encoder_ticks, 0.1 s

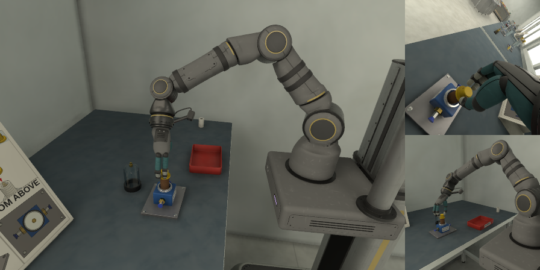R joints 20 36 31 89 23 59 -100, 491 127 958, 0 0 -100, -6 100 0, 26, tips 13 20 104, 18 59 105, 3 59 105. Torso joints 559. Base. Camera 362 699 1371, 5 -89 -46, -100 -8 5
2279,2460,2398,3066,2305,2722,908,26,13,20,104,18,59,105,3,59,105,559,0,0,2048

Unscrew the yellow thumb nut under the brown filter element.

2291,2305,2380,3286,2451,2424,1128,26,13,20,104,17,60,105,3,58,105,559,0,0,2048
